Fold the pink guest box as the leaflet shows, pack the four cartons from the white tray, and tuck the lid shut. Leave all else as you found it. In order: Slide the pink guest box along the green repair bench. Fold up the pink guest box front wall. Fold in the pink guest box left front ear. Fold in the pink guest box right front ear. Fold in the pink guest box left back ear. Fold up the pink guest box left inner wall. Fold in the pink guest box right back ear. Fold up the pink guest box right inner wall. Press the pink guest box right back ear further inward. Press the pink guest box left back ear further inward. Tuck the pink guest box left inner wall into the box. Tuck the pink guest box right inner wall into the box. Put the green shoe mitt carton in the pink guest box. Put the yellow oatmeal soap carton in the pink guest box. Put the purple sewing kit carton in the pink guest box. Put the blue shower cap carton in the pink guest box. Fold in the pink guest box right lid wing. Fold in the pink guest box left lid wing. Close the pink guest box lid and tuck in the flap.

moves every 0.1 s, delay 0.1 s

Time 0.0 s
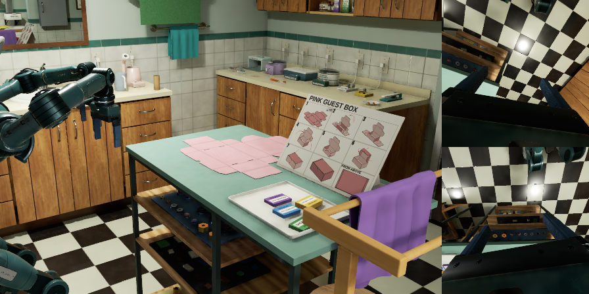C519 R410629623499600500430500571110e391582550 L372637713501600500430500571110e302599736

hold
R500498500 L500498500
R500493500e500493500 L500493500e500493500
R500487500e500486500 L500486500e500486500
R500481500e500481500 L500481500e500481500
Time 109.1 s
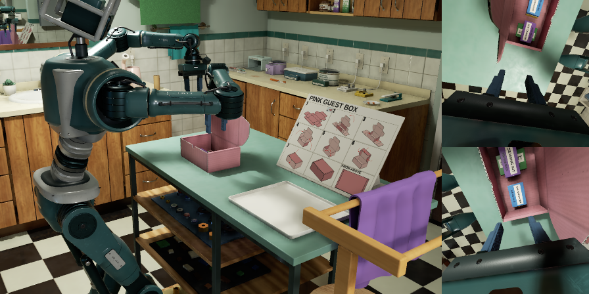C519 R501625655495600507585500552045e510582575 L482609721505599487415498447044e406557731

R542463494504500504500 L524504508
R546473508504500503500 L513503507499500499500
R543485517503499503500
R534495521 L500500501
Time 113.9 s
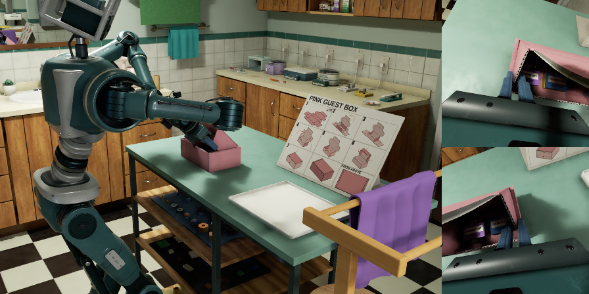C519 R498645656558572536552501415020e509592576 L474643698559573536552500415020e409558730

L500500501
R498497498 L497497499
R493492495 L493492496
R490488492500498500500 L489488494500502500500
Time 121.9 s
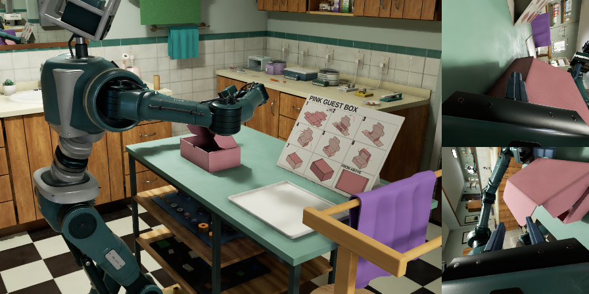C519 R496609657433546558553585494048e507587552 L506651704549534420474418449000e411607728

R489500526493477462500
R489501526493476462500
R489502526493476461500
R489502526493477462500e487462551 L500500500
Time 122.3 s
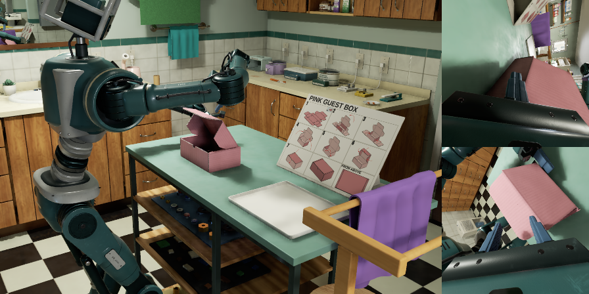C519 R491609670461588526592536517058e509568581 L506651704549534420474418449000e411607728

R489502526493476462500e481462550
R490503524493477463500
R492508519495482470500
R495513513497487479500
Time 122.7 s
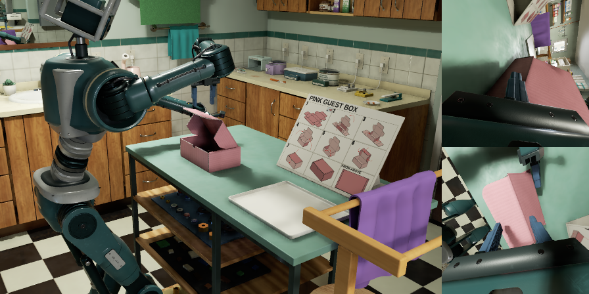C519 R486611680506599510588490547058e500555600 L506651704549534420474418449000e411607728

R498511506498493489500
hold
R500500500
R500500500501500500500
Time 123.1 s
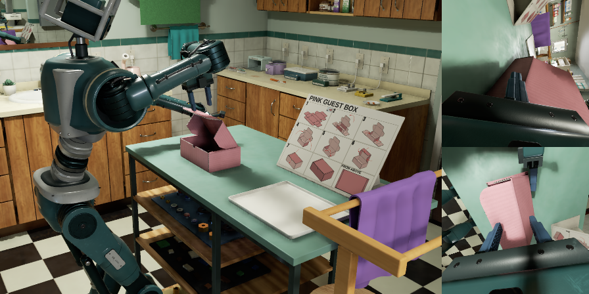C519 R486614682515598509583482552058e498554604 L506651704549534420474418449000e411607728

hold
R500500500500500500500
R500502500
R500510501500499500500
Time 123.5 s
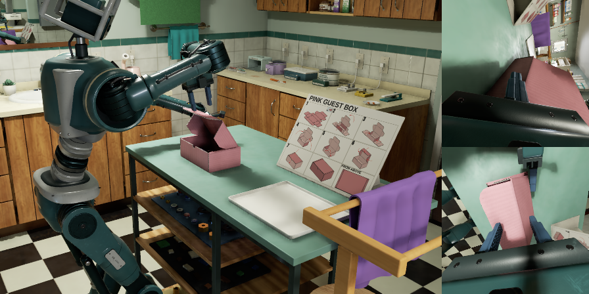C519 R486614682515598510583482552058e498554604 L506651704549534420474418449000e411607728

R500520501
R501523501500499500500
R501521501
R503520501
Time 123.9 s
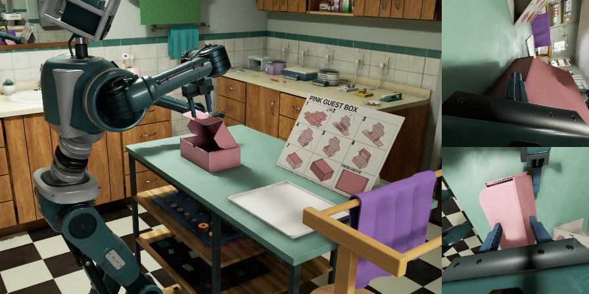C519 R486622682515598510583482554058e499558605 L506651704549534420474418449000e411607728

R504521502
R504525502
R503528501
R503526501
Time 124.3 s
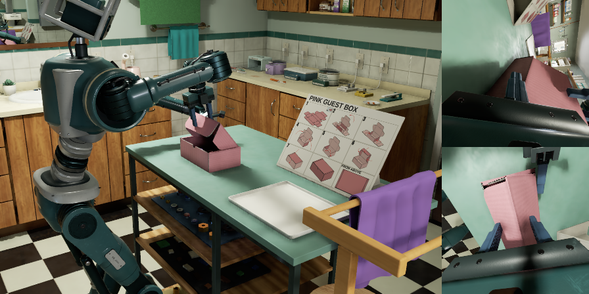C519 R487631683514598510583483554058e500562606 L506651704549534420474418449000e411607728

R503520502
R502516502
R500513500
R499511499
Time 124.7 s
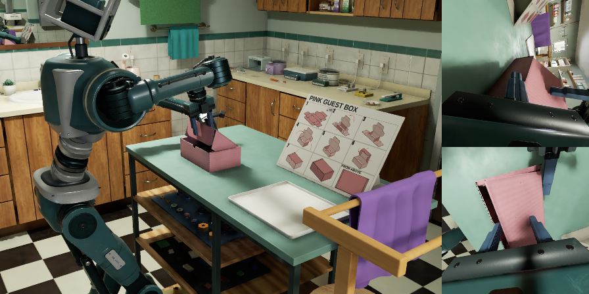C519 R487638683515598510582482554059e501567607 L506651704549534420474418449000e411607728

R497511498
R495510497
R495509496
hold
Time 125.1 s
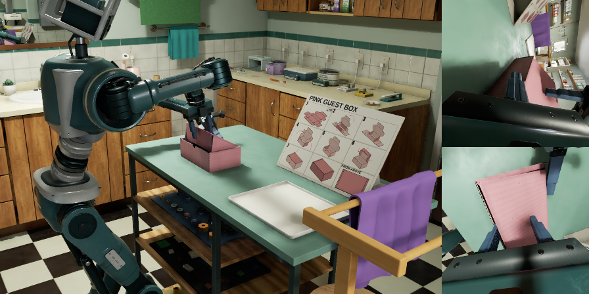C519 R486642682516598511582481554060e501568607 L506651704549534420474418449000e411607728

R498504498
hold
hold
R495503496499500501505
R492504494499500501513
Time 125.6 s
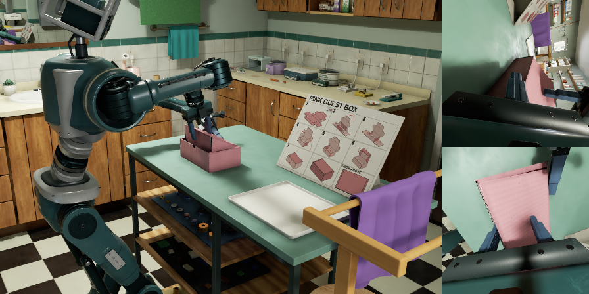C519 R485642681516598511582480554062e501568607 L506651704549534420474418449000e411607728

R492506494
R494508496
R494512496
R496514497
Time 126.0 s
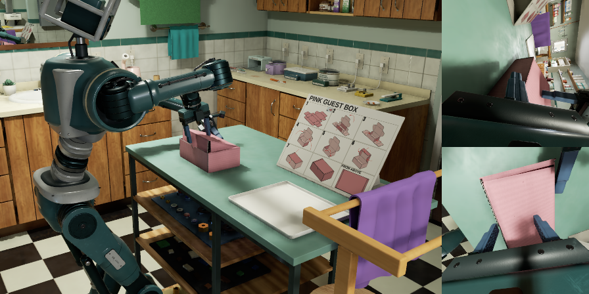C519 R483644680516598511582481554074e501568607 L506651704549534420474418449000e411607728

R497514498499500501500
R498512499
R499509499
R499506500
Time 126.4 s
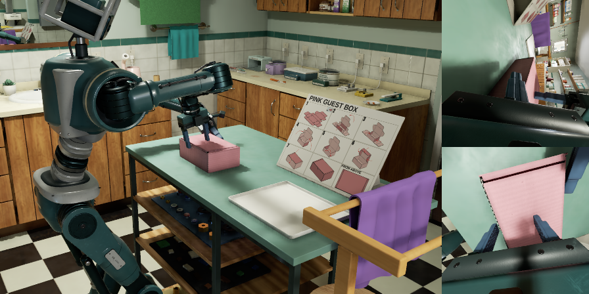C519 R482650679516598510582481554074e501571607 L506651704549534420474418449000e411607728

R500504500
hold
hold
R499485498e499488498 L502492511
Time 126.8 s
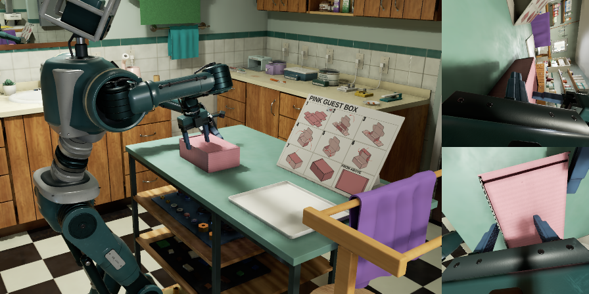C519 R482650679516598510582481554074e501572607 L506651704549534420474418449000e411607728

R499468494499500501516 L502482523
R507458480 L493470531
R517458464 L481462533500500500540
R524462454 L472458532501500500540e470473526
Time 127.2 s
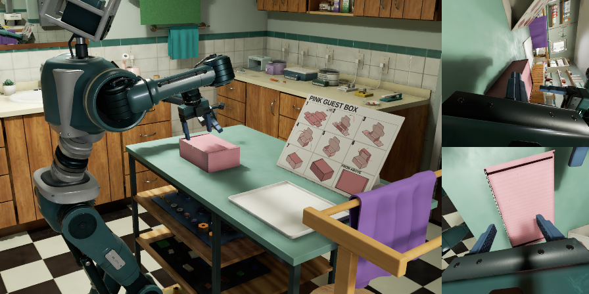C519 R485635671515598510582482554090e504562597 L502639716549534420474418449000e409601732

R527467449 L468457528500500500540e466472525
R528471449500500500500 L466459522500500500540
R525474454 L468463514500501500540
R520479463 L474470509500501500535
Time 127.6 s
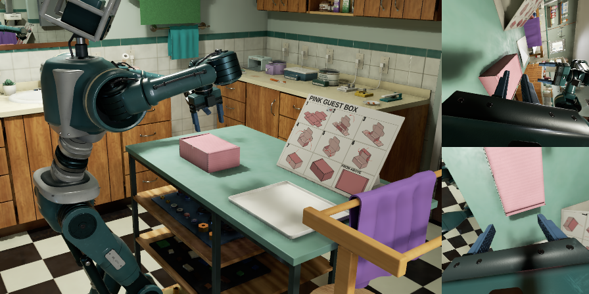C519 R495623652515598511582482554090e506558577 L490623725550534420474418448030e397592740

R514486473 L481479506
R508493486 L489489503
R503497495
hold
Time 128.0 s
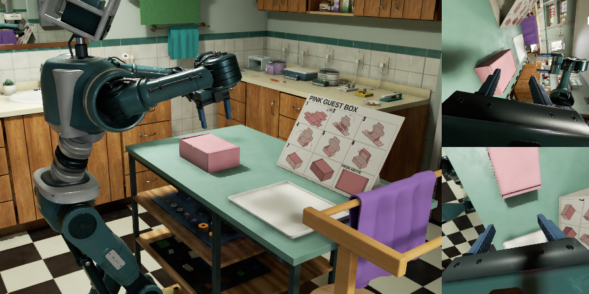C519 R500618642515598510582482554090e506558563 L483615727549534420474418449060e387587743

hold
hold
hold
hold
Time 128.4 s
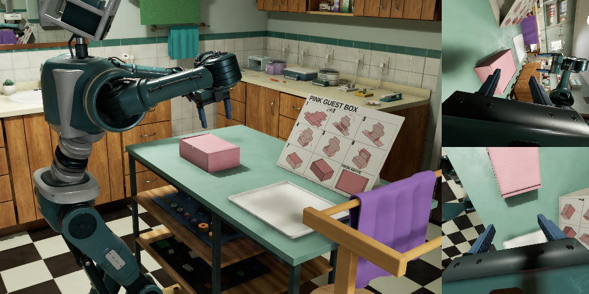C519 R501618642515598510582482554090e506558563 L483615727549534420474418449060e387587743

hold
hold
hold
hold
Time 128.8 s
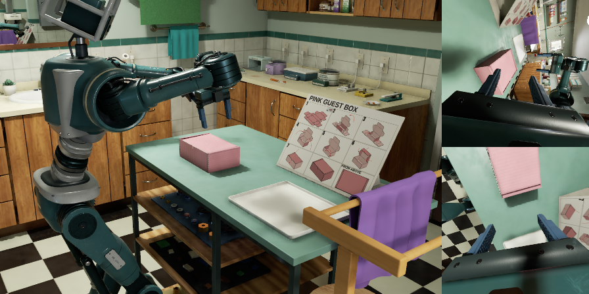C519 R501618642515598510582482554090e506558563 L483615727549534420474418449060e387587743

done
